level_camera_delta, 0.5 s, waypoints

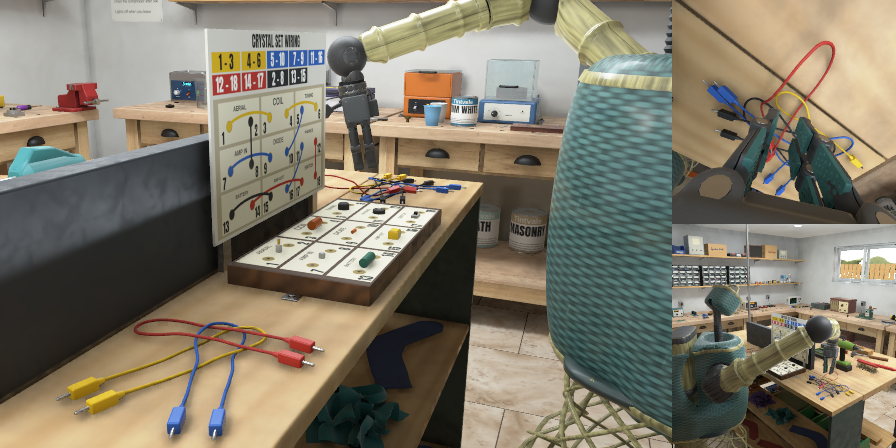R 69 262 1455, 19 98 0, 2 0 100, 24. Base. Camera 1219, 0 27 96, 100 -2 0

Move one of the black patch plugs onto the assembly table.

R579515569495436517500 B500500500
